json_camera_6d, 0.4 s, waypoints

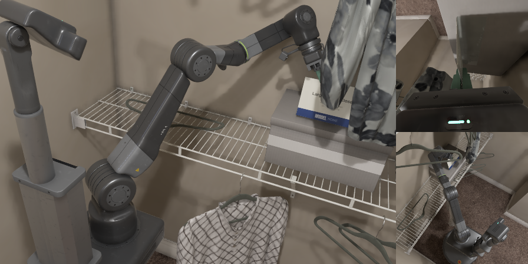R 401 -137 1155, 40 91 10, 39 -27 88, 2. Camera 1813, 6 -84 -54
{"arm": {"position": [0.401, -0.137, 1.155], "rotation": [-0.827, 0.314, 0.465, 0.391, -0.273, 0.879], "gripper": 0.002}}

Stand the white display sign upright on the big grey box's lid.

{"arm": {"position": [0.402, -0.131, 1.158], "rotation": [-0.827, 0.315, 0.466, 0.391, -0.274, 0.879], "gripper": 0.003}}
